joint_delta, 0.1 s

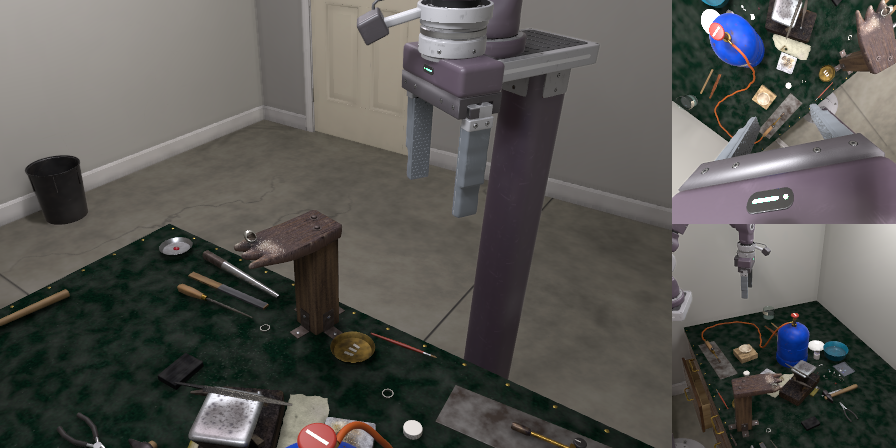R joints -43 35 8 123 -11 24 67, 365 228 431, -1 0 -100, -13 -99 0, 87. Camera 737 655 708, -42 -75 -50, -87 50 -1

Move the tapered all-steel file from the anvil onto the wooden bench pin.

R543566472467502459500489
